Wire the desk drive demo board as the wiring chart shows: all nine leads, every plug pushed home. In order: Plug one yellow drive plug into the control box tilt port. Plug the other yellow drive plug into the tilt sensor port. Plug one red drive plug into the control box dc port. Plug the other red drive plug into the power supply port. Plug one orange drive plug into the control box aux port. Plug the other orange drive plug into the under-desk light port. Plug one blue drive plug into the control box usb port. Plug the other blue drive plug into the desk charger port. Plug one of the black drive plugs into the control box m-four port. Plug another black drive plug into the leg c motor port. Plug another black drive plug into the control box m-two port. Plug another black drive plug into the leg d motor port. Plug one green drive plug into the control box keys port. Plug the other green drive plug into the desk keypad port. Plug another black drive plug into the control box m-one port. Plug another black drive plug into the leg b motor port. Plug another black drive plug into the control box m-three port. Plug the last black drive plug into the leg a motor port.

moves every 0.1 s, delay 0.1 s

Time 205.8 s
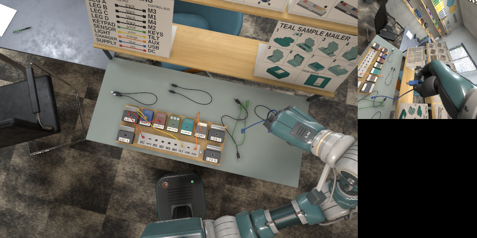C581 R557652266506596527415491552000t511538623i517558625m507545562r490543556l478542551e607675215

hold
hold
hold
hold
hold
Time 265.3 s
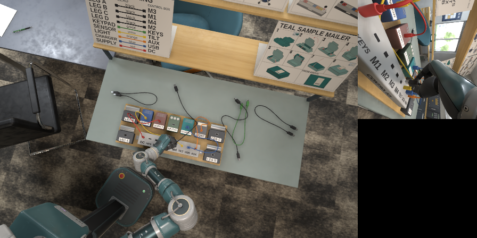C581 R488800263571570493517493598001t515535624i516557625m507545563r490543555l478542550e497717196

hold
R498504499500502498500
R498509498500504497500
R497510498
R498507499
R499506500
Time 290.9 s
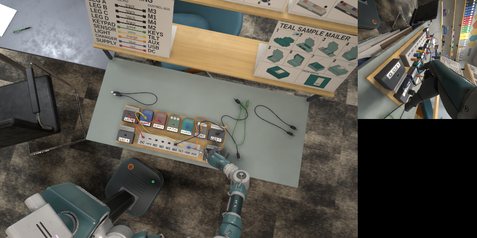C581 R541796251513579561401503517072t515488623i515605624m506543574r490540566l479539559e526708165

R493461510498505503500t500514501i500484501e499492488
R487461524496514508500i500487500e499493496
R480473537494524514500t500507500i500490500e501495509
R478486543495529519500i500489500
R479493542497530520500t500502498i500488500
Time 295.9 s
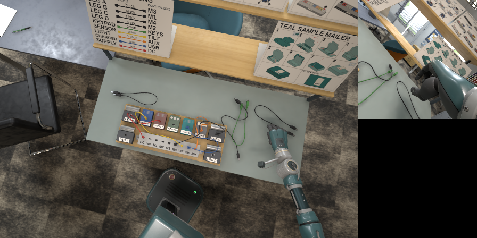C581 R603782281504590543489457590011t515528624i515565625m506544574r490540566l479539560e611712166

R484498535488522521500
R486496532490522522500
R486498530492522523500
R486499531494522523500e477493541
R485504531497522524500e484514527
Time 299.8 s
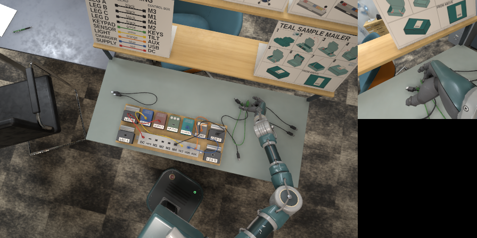C581 R586795317451573548581517556053t516500625i515593626m506544574r490540566l479539560e594722204

R521468459476511490500t500510486i500489483
R528483451475511491500t500510486i501490486
R530494450477510493500t501511490i501490492
R526499456481507495500t501510496i501493499e506486489
R520500464486505497500t501509497i501493498m500500499r500500499l500500499e505489490
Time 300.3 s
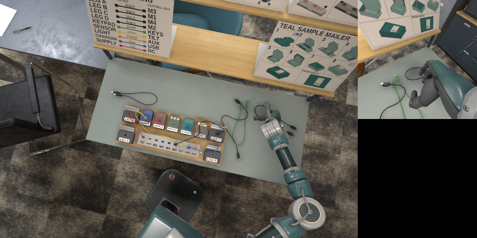C581 R597781298470592527592520535030t516515610i516577609m506544574r490540566l479539560e600702198

R511499479t500500499i500498500m501500500r500500501l501500500
R503499492t500500499i500497500m500500501r500500501
Rm500500501l500500501
Rt500503500
Rt500507498i501492497m500500498r500500498l500500499
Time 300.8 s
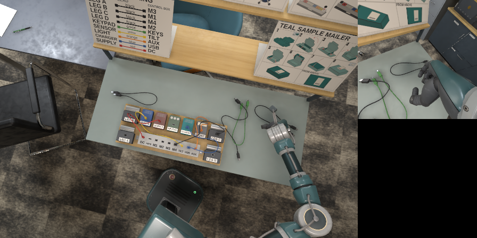C581 R605781286474596514594522526019t517523606i517569608m506544575r490540567l479539560e601699195

Rt500501500i500500499m500500499r500500499l501500500
R499499500t500500501i499502501
R500499500i499504501m500500501
hold
hold
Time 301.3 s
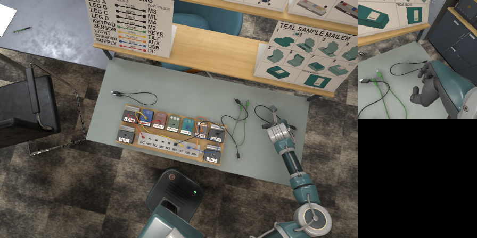C581 R605781286474596514594522526015t517526606i517568608m506544574r490540566l479539560e601699195

hold
B501498504
B504492516
B509484534
B513476551
B517471563
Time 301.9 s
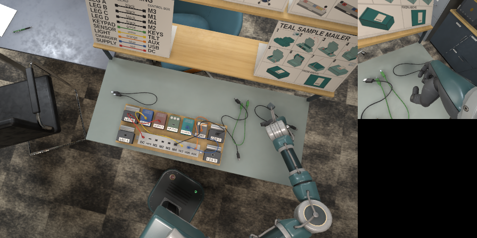C581 R602781291474596513593521530016t517525607i517569607m506543574r490540566l479539560e603700200

B518469568
B519469568
B517471563
B514476552
B509484536
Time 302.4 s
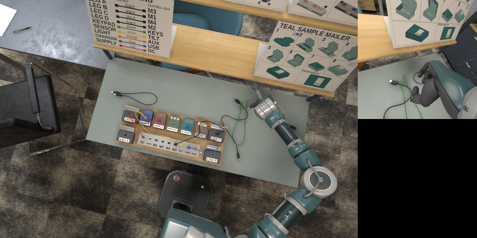C581 R588781315471596506583522551016t517525607i517569607m506543574r490540566l479539560e609699227

B504492518
hold
hold
hold
hold
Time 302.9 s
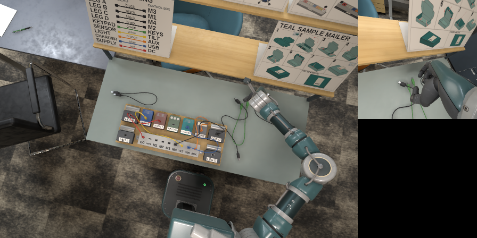C581 R582781322471596504580522556016t517525607i517569607m506543574r490540566l479539560e610699235

hold
hold
hold
R499520499
R499541499
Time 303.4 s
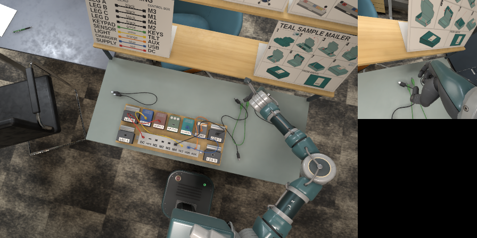C581 R582781322471596504580522556016t517525607i517569607m506543574r490540566l479539560e610699235

R499556499e489532509
R499556500e485531511
R499551499
R499540499
R499522499
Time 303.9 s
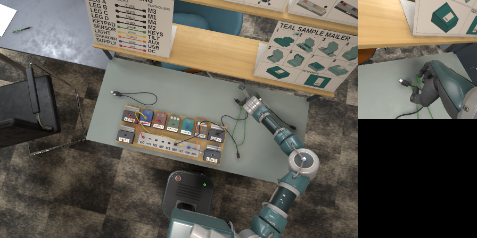C581 R583807322471596503580522556016t517525607i517569607m506543574r490540566l479539560e605714239

hold
hold
hold
hold
hold
R493513503501500497500
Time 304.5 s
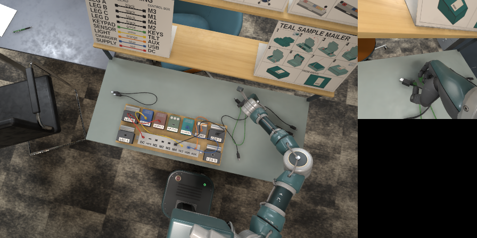C581 R583812322471596504580522556016t517525607i517569607m506543574r490540566l479539560e603718239

R488526506503500496500
R488531504
R495525501
R498516499
R499509498
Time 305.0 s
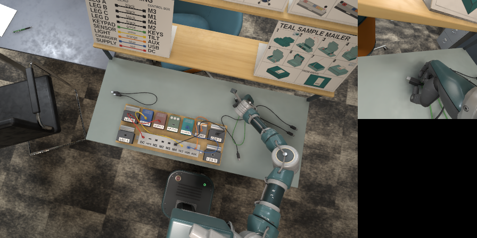C581 R580824324475597506580518557016t517525607i517569607m506543574r490540566l479539560e596726242

hold
hold
R499502499r500500501
Re496501503
R498502498500500500500
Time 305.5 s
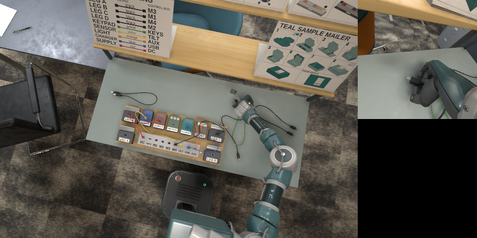C581 R580825324475597507581517557016t517525607i517569607m506543574r490540566l479539560e595728242

hold
Rt501505500i501496501
hold
Ri501495500
Ri500495500
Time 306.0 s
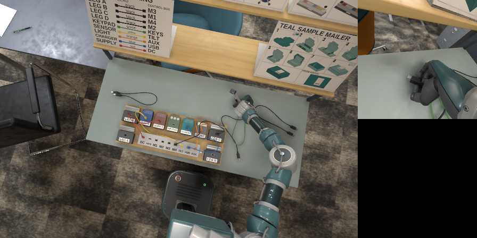C581 R580825324476597507581516557010t518529607i518565608m506543574r490540566l479539560e594727242

Rt500501500i500495500
Rt500502500i500497500
Rt500507496i501492496m500500499r500500499l500500499
Rt501516491i503485490m500500497r500500497l500500497
Rt503522486i505479485
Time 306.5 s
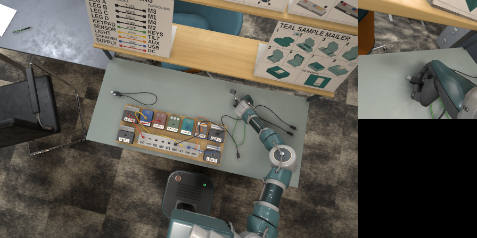C581 R580825324476597507581516557006t517531607i518561608m506543574r490540566l479539560e594727242

Ri504481487m500500497r500500497l501500497
R499499497t503524485i503478486m500500497r500500497l501500497
R499496497m500500497r500500497
R499490498t502522486i504479487m500500497r500500497l500500498
R499483499t501518489i503482490m500500497r500501497l500500498
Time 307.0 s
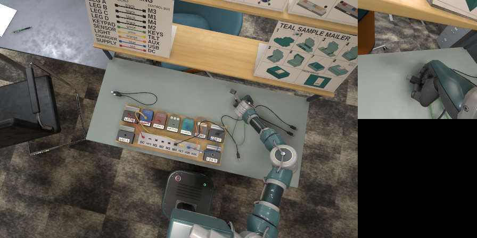C581 R580825324475597506581517557004t518532607i519560607m506544569r490540560l479539555e595727242

R499483500t501514492i502486493m500500497l500500498
R499490499t501511494i501489495m500500497r500501497l500501498
Rm500500497
Rm500501498r499501499l500501499
hold
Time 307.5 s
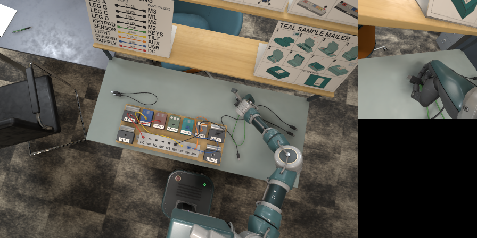C581 R580820324475597506581517557005t518532607i518560608m506544564r491541557l479540552e598723242

R499490499
R499472499m500501499r500502499l500501499
R499455497500499499500e515469495
R499446492500497499500t501512493i503488494e518463494
R498444488500495499500t501515491i503486492e521461488
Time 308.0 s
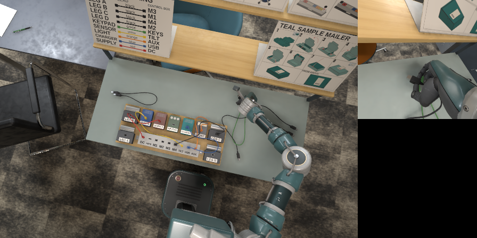C581 R580807323475597507580516558005t518532607i518560608m506545562r490543556l478541551e601716241

R499444485500494498500t502517489i503483490
R499444482500493498500t502519488i501481488
R498445480500493498500t503522486i502479487e520468480
R498445479501492498500t503524484i505478485e518469479
R498446479501492497500i505478485e517471477
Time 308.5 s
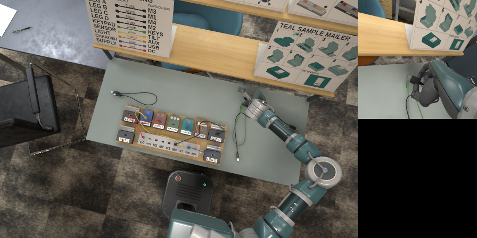C581 R580781316477597505574514565005t518532607i518560608m506545562r490543556l478542551e613697232

R499445479501491497500e515472476
R498445479500491497500e514473475
R498445479501490497500e513476474
R498446479501490497500e512478473
R498446479501490497500e511481473
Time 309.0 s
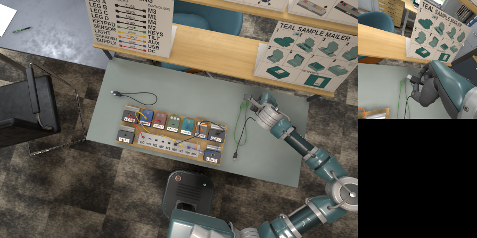C581 R579753305482598505564508577005t519532607i518560608m506545562r490543556l478542551e621682219

R498445479501490498500e510483473
R498445479501490498500e509484473
R498445480502490497500e507486475
R498444482502490497500e505487478
R498444485502490498500t502522485i505479486e503487480
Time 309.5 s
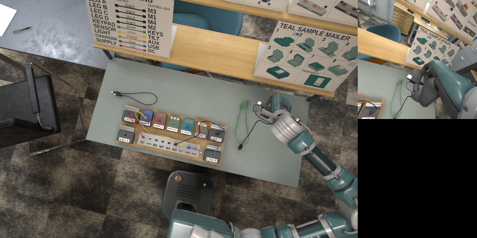C581 R579724295485599505549503587005t519533607i518560608m506545562r490543556l478542551e625673205

R498443489502491498500
R498443492502491498500t501519488i504482489
R498442495501491498500t500515491i503486492m500500499r499501499l500501499
R498442497501491498500t500511493i502489494e492484497
R497442498502492498500e490482498
